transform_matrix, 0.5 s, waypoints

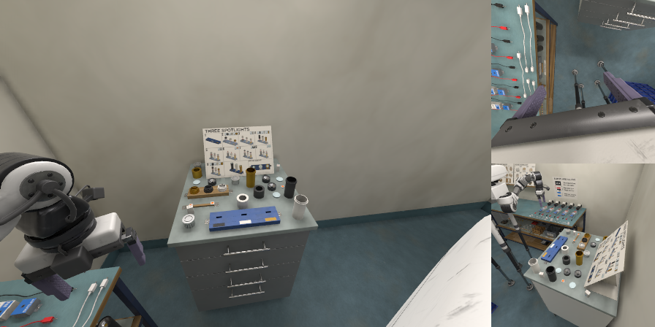R 523 115 1136, 0 0 -100, 0 -100 0, 110. Base. Camera 247 -42 1482, 75 -42 -51, -49 -87 0
matrix: 1.000 0.001 0.002 0.523 0.001 -1.000 -0.002 0.115 0.002 0.002 -1.000 1.136; gripper: 0.110
base: 0.000 0.000 0.000

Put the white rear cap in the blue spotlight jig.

matrix: 1.000 0.001 0.000 0.524 0.001 -1.000 0.000 0.113 0.000 0.000 -1.000 1.135
base: 0.051 -0.068 0.001
